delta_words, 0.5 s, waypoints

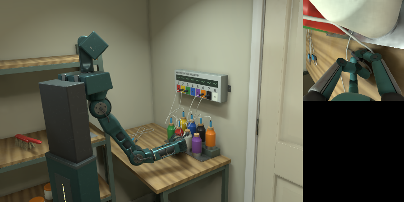R 115 734 1556, -7 73 68, 8 68 -73, 20, tips 0 29 107, 11 7 152, -11 6 153. Base. Camera 755, -1 25 97, 100 5 0

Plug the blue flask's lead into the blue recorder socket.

R right 0 open 1t500500499i478487485m523488484 B500500500
